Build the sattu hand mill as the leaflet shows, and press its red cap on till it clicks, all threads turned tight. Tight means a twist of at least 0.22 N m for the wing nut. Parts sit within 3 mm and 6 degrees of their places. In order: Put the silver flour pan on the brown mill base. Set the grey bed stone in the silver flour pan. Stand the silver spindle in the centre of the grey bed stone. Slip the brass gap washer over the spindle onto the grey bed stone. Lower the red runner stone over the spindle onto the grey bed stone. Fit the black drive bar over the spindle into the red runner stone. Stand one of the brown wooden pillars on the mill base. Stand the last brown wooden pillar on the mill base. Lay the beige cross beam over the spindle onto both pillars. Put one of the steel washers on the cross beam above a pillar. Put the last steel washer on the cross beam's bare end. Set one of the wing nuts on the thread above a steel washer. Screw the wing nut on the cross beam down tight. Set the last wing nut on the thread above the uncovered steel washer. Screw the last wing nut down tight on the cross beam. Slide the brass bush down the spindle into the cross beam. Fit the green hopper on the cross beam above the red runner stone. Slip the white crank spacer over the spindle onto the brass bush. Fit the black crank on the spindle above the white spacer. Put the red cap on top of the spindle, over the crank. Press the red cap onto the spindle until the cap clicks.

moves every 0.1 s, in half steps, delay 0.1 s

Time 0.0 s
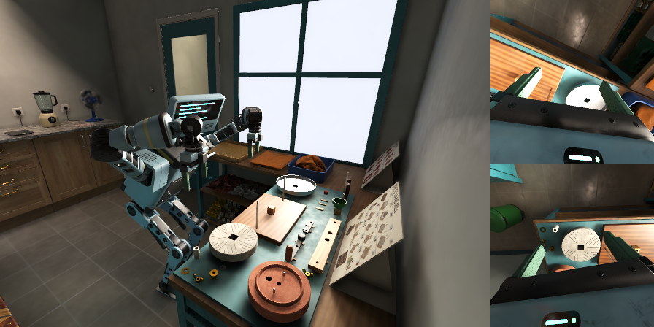C521 R454595442500600500536500593110e379557439 L512600549501600501535499594110e495569620

hold
R500496500 L500496500
R499484501e497484503 L499484501e510508496
R499470501e496466507 L497470500e514508491
R499458501e497456508 L500458500e510496490
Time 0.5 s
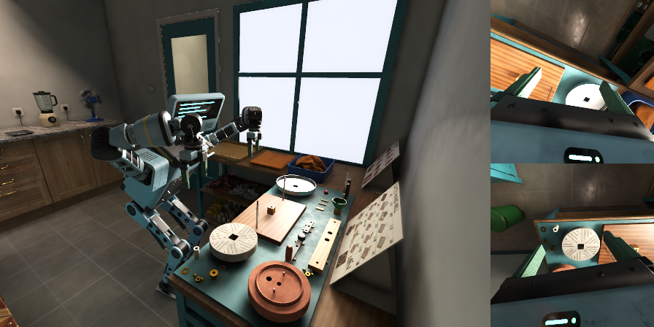C521 R454592442500600500536500593110e379556439 L511597549501600501535499594110e496570620

R499450501e499454510 L500450500e504484487
R500448500499500499500e499454510 L500448500e501478487
R500456497e499458507 L500458500e500476492
R500462500500500500500e499460504 L500462500500500497500e499474496
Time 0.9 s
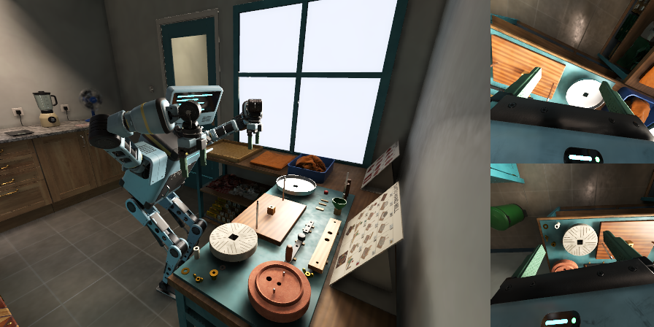C521 R453581442500600500536500593110e378546441 L511586549501600500535499594110e497567617

R500462500e500460506 L500460500e497468497
R500460500e500460506 L500462500500500500500e494464497
R500462500e500460506 L500462500e494462497
R500464500e499460504 L500462500e494462497
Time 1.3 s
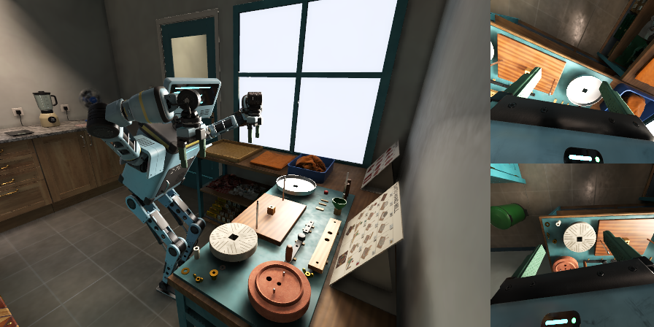C521 R453572442500600500536500593110e378537443 L511578549501600500535499594110e496560616

R500462500e499460504 L500462500e493462499
R500462500e501460504 L500462500e493462499
R501462499e501460504 L501464499e494462497
R503468500e501460501 L501470499e496464499
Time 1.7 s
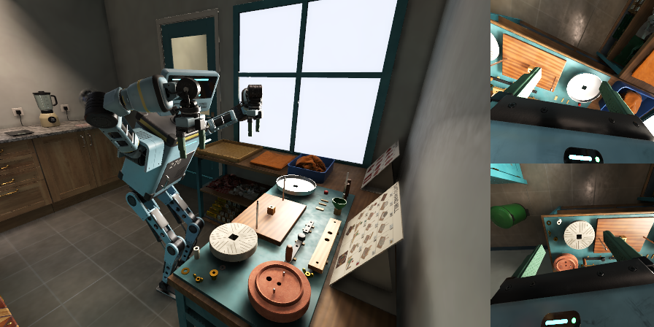C521 R453564442500600500536500593110e378528444 L511569549501600500535499594110e495551616

R503480500e500466500 L501480499501500501500e497470503
R501494499501500501500 L503494500
R501502499
L500502500
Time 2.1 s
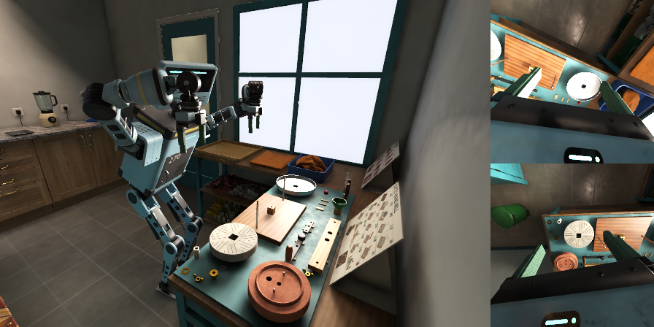C521 R454561442499600501536500593110e379521444 L512566549501600501535499594110e494545616

hold
hold
hold
hold
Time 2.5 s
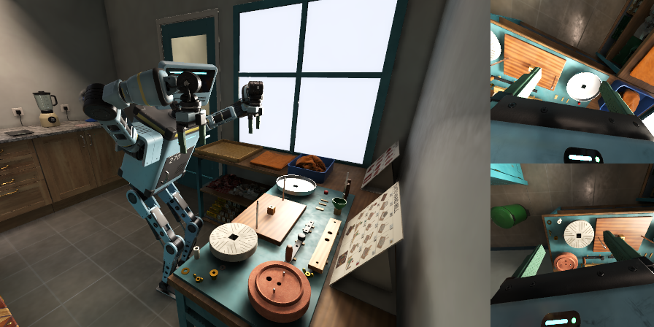C521 R454560442499600501536500593110e379521444 L512566549501600501535499594110e494546616

R499498496497498497500
R497496492496496496500
R497494489496494493500
R497494486493492490500
R497492480491490489500e475502497
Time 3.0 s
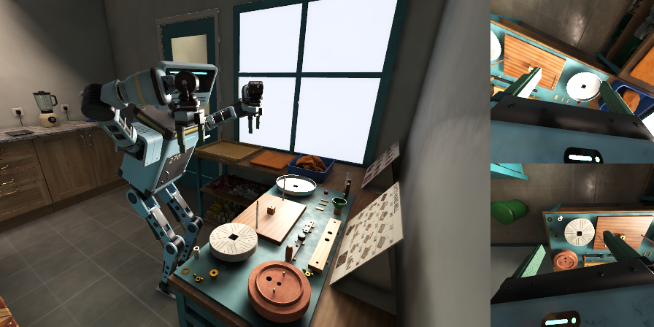C521 R454560440503600498534501594110e377522443 L512566549501600501535499594110e494546616

R496490476489488486500e470502496
R496488476487486484500e466506494
R496486473486484483500e462510493
R497484469483480480500e459514493
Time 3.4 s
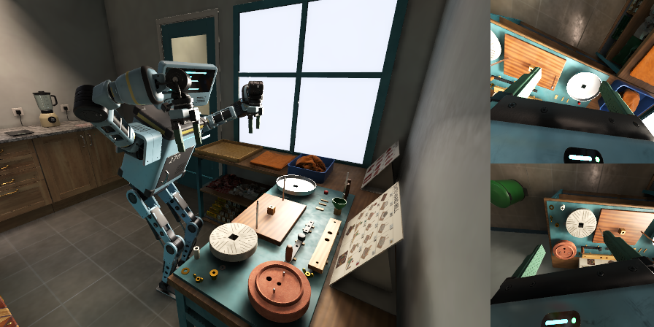C521 R453558435513599491525505597110e371523442 L512566549501600501535499594110e494545616

R496482467479478479500e455516492
R496478467474476477500e453520490
R498472470473474476500e453524490
R500470472470472476500e452528489
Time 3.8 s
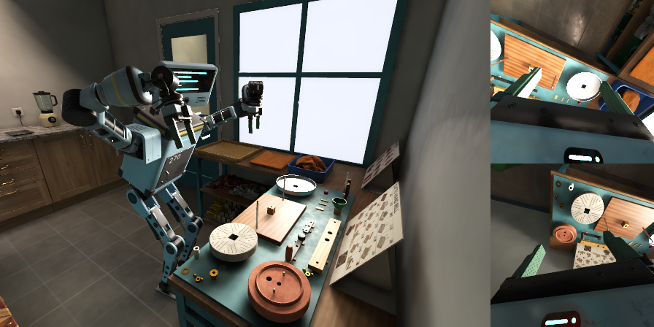C521 R452554428532593479511518598110e361526440 L512566549501600501535499594110e494545616

R500466475466470475500e452532489
R500462477462468473500e450538487
R501458484459466473500e455544486
R503450492455466472500e460546486
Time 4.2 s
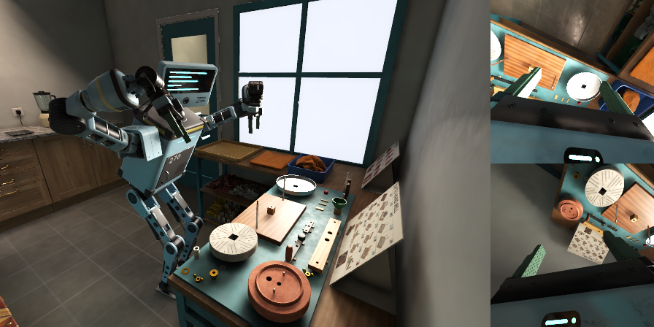C521 R452547422555577468494542591110e351534437 L512566549501600501535499594110e494546616

R506444497450468470500e463550486
R507438501446470466500e470554485
R508432503445472465500e474558483
R509424506443474461500e483558483
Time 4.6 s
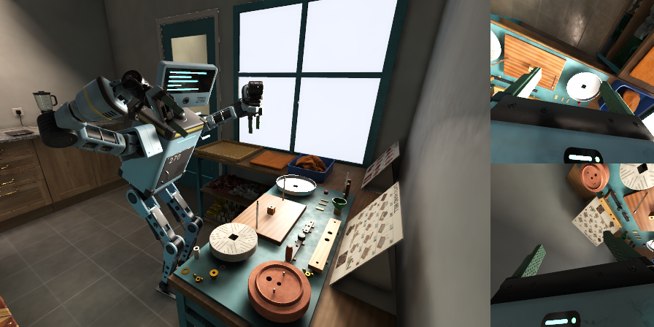C521 R453534422579547461488575565110e342545434 L512566549501600501535499594110e494546616

R509422511445478456500e489560483
R507420521448480453500e499560482
R506424528452478452500e507558482
R504430533456478453500e513554482
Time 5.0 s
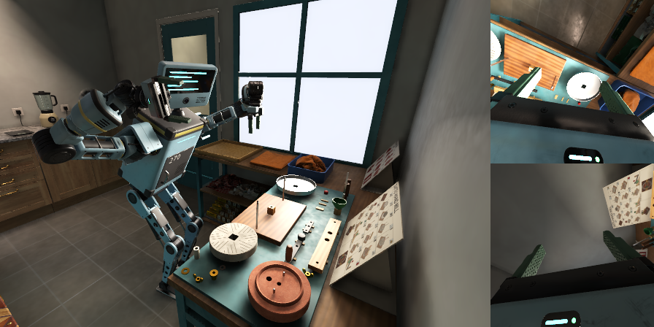C521 R455517424594502466508596528110e340558430 L512566549501600501535499594110e494546616

R503440540462476456500e517548483
R504454547465474459500e523546483
R506468557465472462500e528542483
R507482569463468469500e532538484
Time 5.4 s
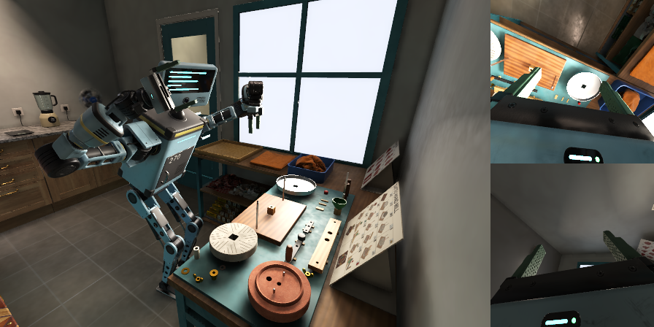C521 R456504433592463489538593502110e343568427 L512566549501600501535499594110e494546616

R506496582460466475500e534536486
R505512592458464478500e537532486
R505530603456462482500e538526490 Le499500501
R506550616448460487500e544520487
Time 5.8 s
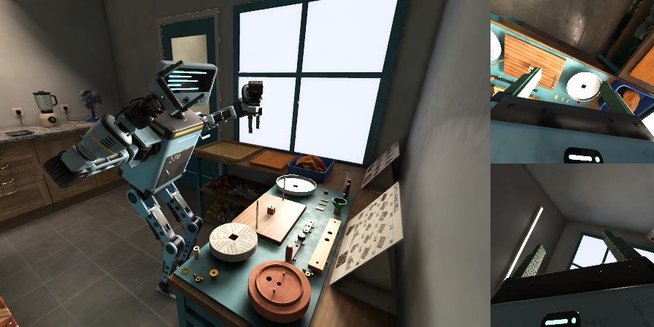C521 R457502450581446524558581489110e351576424 L512566549501600501535499594110e494545616

R502562615446460492500e544516490
R500578607446462497500
R500594602445462502500
R499606595443464506500
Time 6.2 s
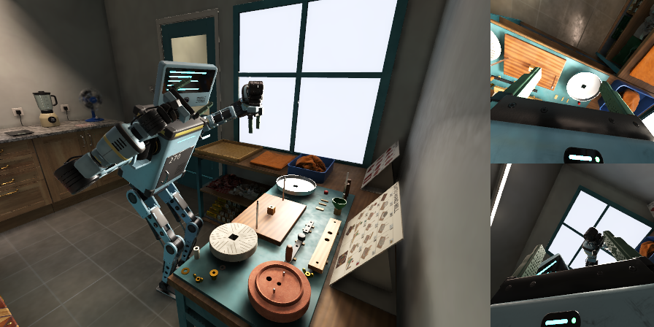C521 R458516476563459566568570478110e361580422 L512566549501600501535499594110e494545616

R497614585442468510500
R495620571441470511500e542496497
R495626554441472514500e541490498
R494626537439476516500e544484501
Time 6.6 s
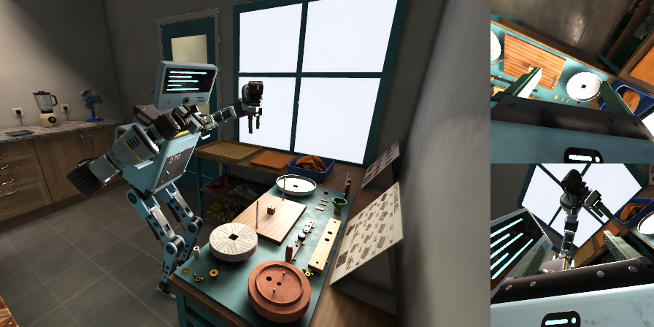C521 R457541495544497590571562467110e371580421 L512566549501600501535499594110e494545616

R493622521438478517500e541482501
R494618506439482519500e538484501
R494610492441486517500e537486503
R496600479442488516500e534486503
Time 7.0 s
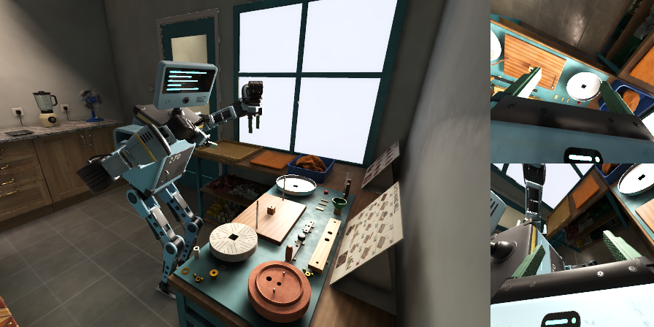C521 R456568500526543586571552453110e379577421 L512566549501600501535499594110e494545616

R496586470445492516500e534478506
R496576462446496517500e531480506
R497564455449496514500e528482506
R498554451452498511500e527482507
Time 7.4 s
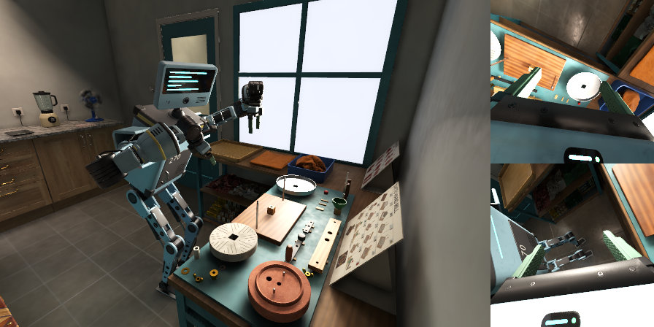C521 R455588494513578561569537438110e387573422 L512566549501600501535499594110e494545616

R498542451455500511500e523480506
R498532453459502510500e521480507
R500524455462502507500e520482508
R498518459465502507500e517486506
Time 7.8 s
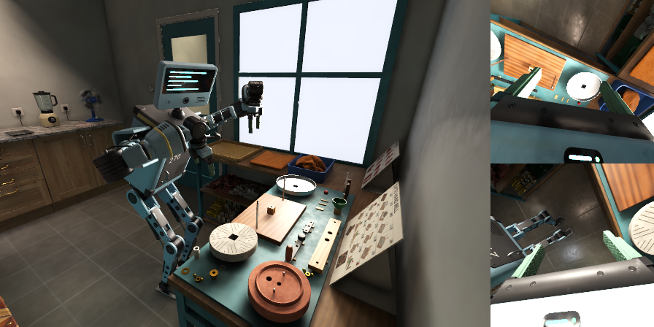C521 R454598483505595531567520429110e391569423 L512566549501600501535499594110e494545616

R500512463470504507500e513486504
R500508469476504504500e510488504
R499506473480502503500e506490503
R499502479484502501500
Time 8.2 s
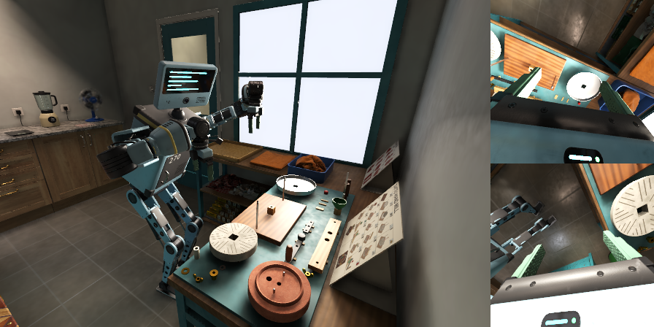C521 R454601475501600509565506424110e394566425 L512566549501600501535499594110e494545616

R500500486490502501500
R501502493494500503500
hold
R500500500
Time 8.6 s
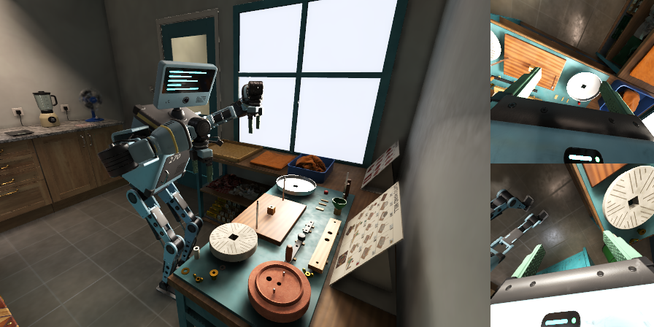C521 R454602471499600500564500423110e395565425 L512566549501600501535499594110e494545616

hold
hold
B501499499
B505495498
B511490496
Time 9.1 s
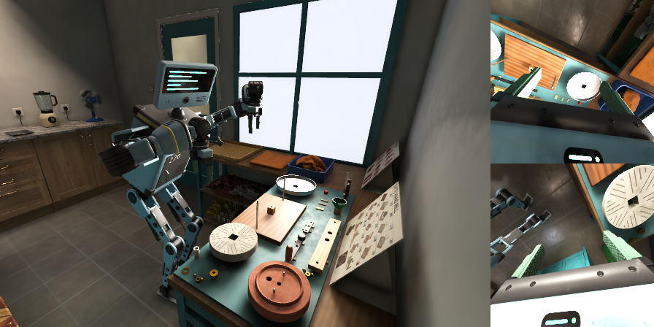C521 R454602471499600500564500423110e396565425 L512566549501600501536499593110e494545616

B518485493
B523481490
B528476489
B532472487
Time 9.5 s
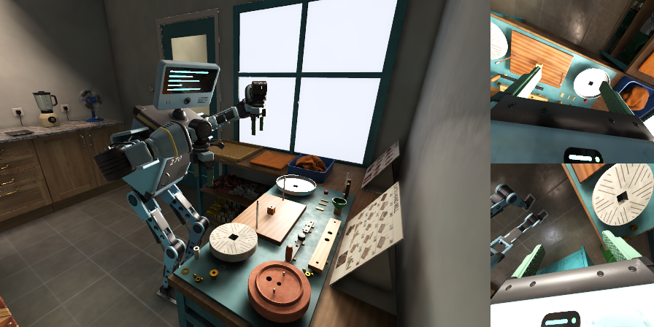C521 R457602459499600500562500422110e397565416 L517566536501600501538499593110e499545605

B535469485
B538467484
B540465484
B541464483
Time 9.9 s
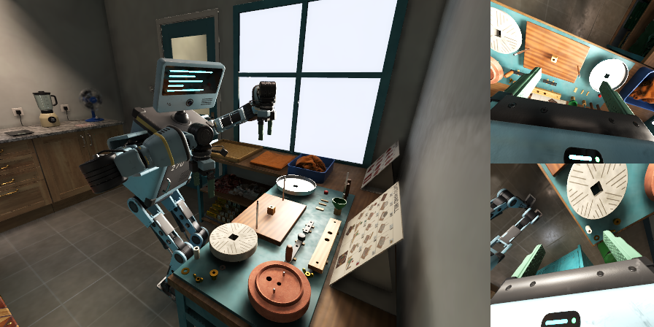C521 R462602437499600500559500419110e400565397 L525566510501600501542499591110e510545582

B542463483
B542464483
B541465483
B538467484
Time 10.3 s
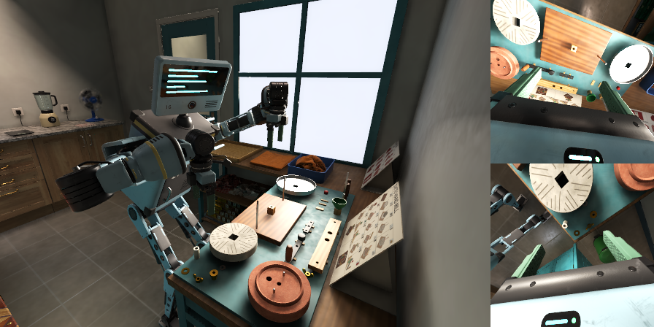C521 R466602410499600500554500416110e402565375 L533566480501600501547499588110e522545553

B535469485
B532472487
B528476489
B523480491
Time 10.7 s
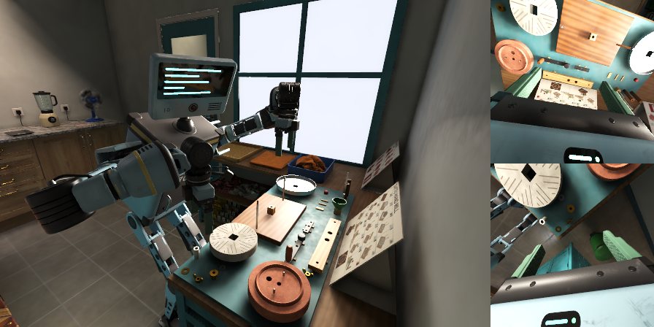C521 R468602388499600500551501414110e403565355 L538566455501600501551499586110e531545527

B517485492
B512490495
B506495497
hold
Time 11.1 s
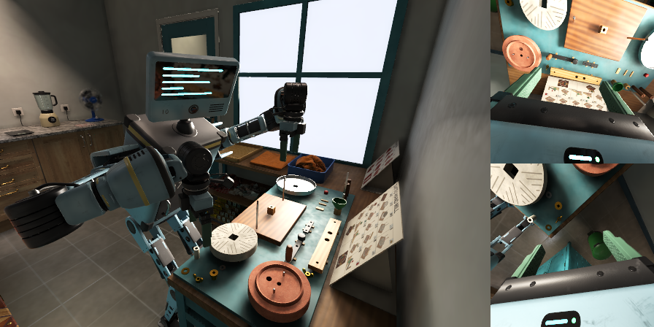C521 R469602378499600500549501413110e403565345 L540566444501600501552499585110e535545514

hold
hold
hold
hold
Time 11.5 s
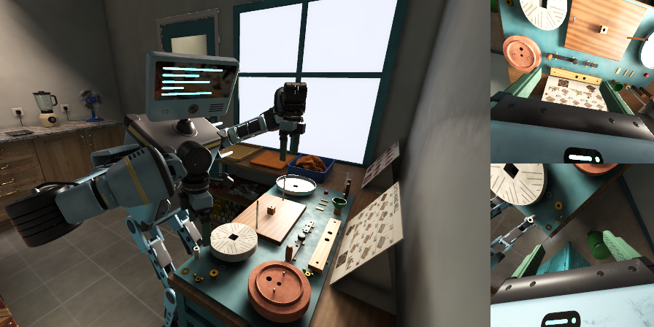C521 R469602379499600500549500413110e403565345 L540566445501600501552499585110e535545513

hold
hold
L510510516500494500497e504498521
L521522532500486500490e509496545
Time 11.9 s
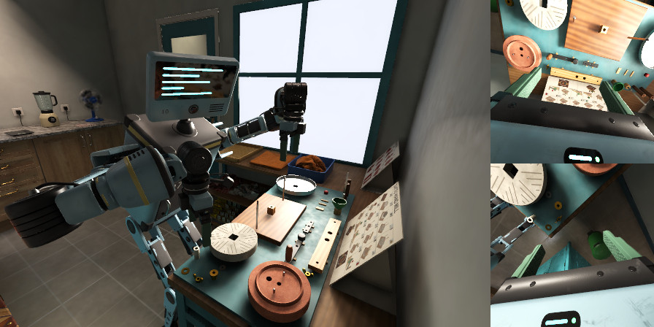C521 R469602379499600500549500413110e403565344 L540566445501600501552499585110e535545513

L534534554500478500500e509490571
L541544569500472500492e506486585
L545550576500468500500e509504588
L548552579500466500493e512522582
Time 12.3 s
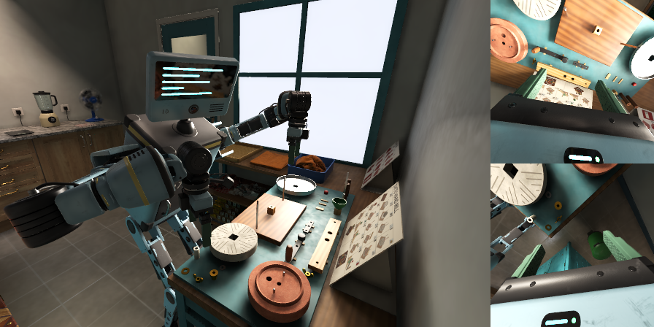C521 R469602379499600500549500413110e403565344 L548574457501600501536499593092e537543527

L551554579500466500500
L550554578500468500492
L548554579500468500500
L548552579500466500493
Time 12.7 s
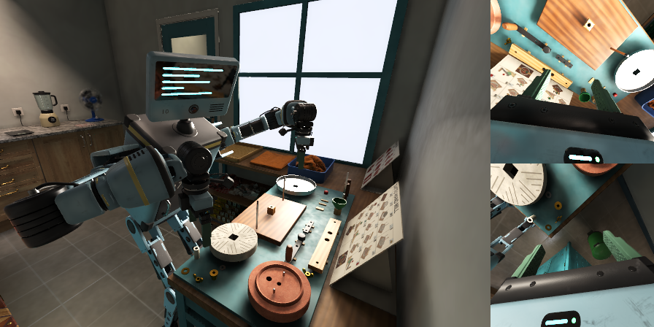C521 R469602379499600500549500413110e403565344 L559586475501600501511499599077e539549545

L548552579500466500500e493526564
L548554579500468500492
L548552579500468500500
L548552579501466501493
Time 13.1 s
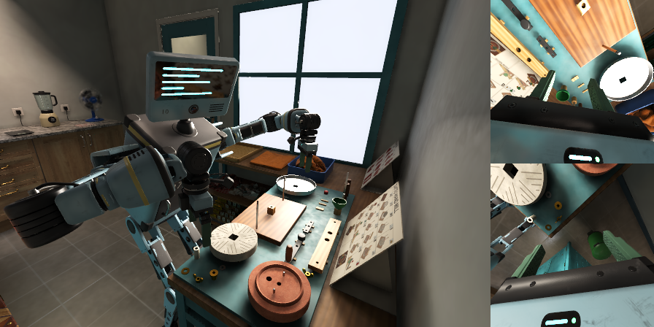C521 R469602379499600500549500413110e403565344 L570598492501600500485500599062e538557560

L550552578500466500500
L550554578501468499492
L548552579501468499500
L548552579500468500493e486522534
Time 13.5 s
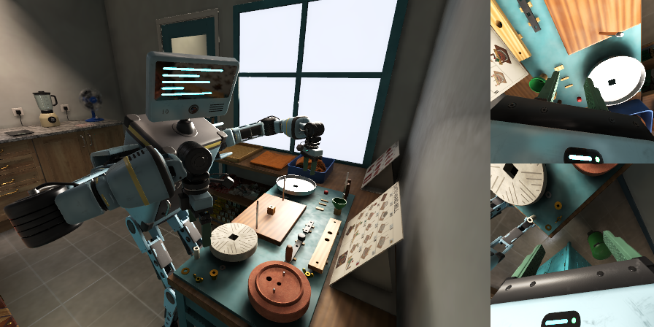C521 R469602379499600500549500413110e403565344 L581610510500600501460499592047e535564570

L548554579500466500500e486520531
L550554578501466499500e489520523
L548556576501468499500e492518517
L544560575500468500500
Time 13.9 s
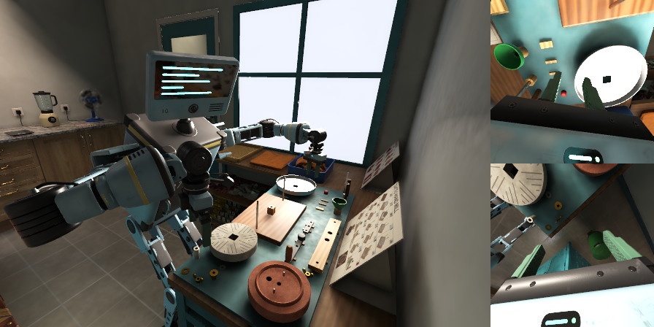C521 R469602379499600500549501413110e403565344 L592622527500600501438499578040e533569576

L544564572499466499500
L541570566501468499500
L531572551501470499500
L521574532500476500500
